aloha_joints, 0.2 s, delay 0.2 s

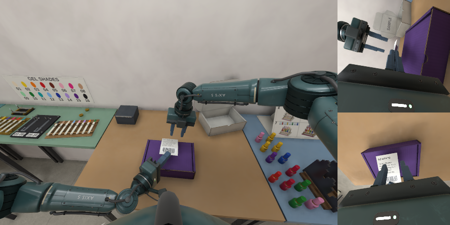R joints 93 18 -110 80 -78 66 -118, 505 -38 985, -2 13 -99, -6 -99 -13, 36. L joints 44 38 -103 113 -60 -53 20, 413 5 954, 81 -58 -9, -8 4 -100, 0. Torso joints 496. Base. Head 0 40. Camera 114 0 1434, 77 0 -64, 0 -100 0
[0.765, 0.667, -1.790, 1.970, -1.050, -0.922, 0.353, 0.00, 1.626, 0.306, -1.916, 1.391, -1.365, 1.155, -2.061, 0.33, 0.496, 0.000, 0.000, 0.000, -0.002, 0.699]

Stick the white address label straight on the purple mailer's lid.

[0.699, 0.640, -1.788, 1.880, -1.178, -0.932, 0.493, 0.00, 1.591, 0.228, -1.942, 1.319, -1.390, 1.155, -2.025, 0.33, 0.496, 0.000, 0.000, 0.000, -0.002, 0.699]
